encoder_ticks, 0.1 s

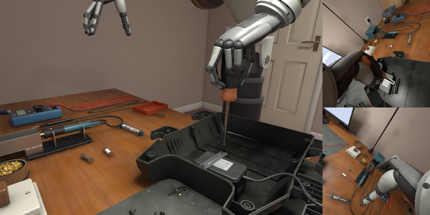R joints 107 34 -107 109 -125 69 -95, 591 -70 280, 0 0 -100, 100 0 0, 81, tips 13 -10 103, 18 89 104, 3 90 105, -11 90 102, -24 88 86. L joints 78 70 -88 115 68 -41 22, 518 231 188, -5 -7 -100, -86 51 1, 20, tips 12 -23 104, 20 -55 104, 5 -57 104, -9 -36 47, -18 -35 43. Torso joints 263. Camera 836 427 254, -61 -73 -30, -77 63 1
3269,2439,834,3290,628,2838,966,81,13,-10,103,18,89,104,3,90,105,-11,90,102,-24,88,86,2930,2846,1045,3353,2818,1580,2296,20,12,-23,104,20,-55,104,5,-57,104,-9,-36,47,-18,-35,43,263

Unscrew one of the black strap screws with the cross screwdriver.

3271,2436,836,3285,632,2839,963,81,13,-10,103,18,89,104,3,90,105,-11,90,102,-24,88,86,2866,2832,1070,3395,2576,1500,2661,5,15,-44,97,18,-47,103,6,-50,102,-9,-36,46,-18,-35,43,261
